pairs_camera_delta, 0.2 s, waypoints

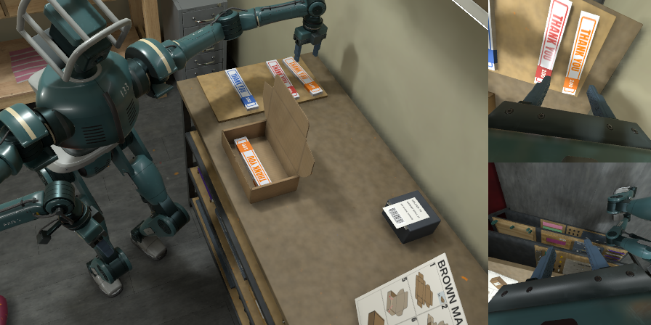R -360 208 1199, 21 62 75, -72 -43 55, 55. L 229 -396 1753, -6 64 76, 88 -32 34, 70. Base. Camera 2039, 5 -64 -77

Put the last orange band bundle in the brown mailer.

R: position x=+0 y=+0 z=+0 | L: position x=+16 y=-1 z=+6 rotation rx=+0.4 ry=+0.1 rz=-0.1 | base forward=+0 left=+0 turn_left=+0.0
